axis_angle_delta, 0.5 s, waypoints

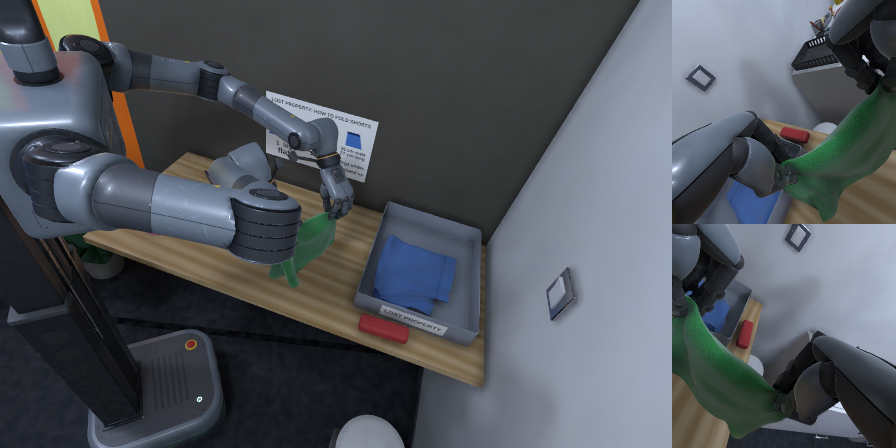R 447 -145 283, -1 -1 -100, 48 -88 0, 2, tips 13 32 124, 24 48 124, 6 52 126, -13 47 121. L 600 -83 286, 2 2 -100, -25 97 1, 2, tips 18 -34 124, 24 -53 126, 6 -52 125, -13 -48 121. Base. Camera 235 -734 954, 37 63 -69, 91 -39 14

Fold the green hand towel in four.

right position: 0.0 0.0 0.0; rotation: -0.01 0.99 0.15 0.4; gripper: 0.0; thumb: 0.9 4.1 -2.1; index: -0.2 -2.3 -1.3; middle: 0.0 -1.5 -0.8; ring: -0.1 0.1 0.0
left position: -0.1 0.1 0.1; rotation: -0.96 0.00 -0.28 0.5; gripper: 0.0; thumb: 0.4 -4.1 -2.1; index: -0.2 2.6 -1.3; middle: 0.0 1.4 -0.7; ring: 0.1 0.1 -0.1
base: 0.0 0.0 -17.4
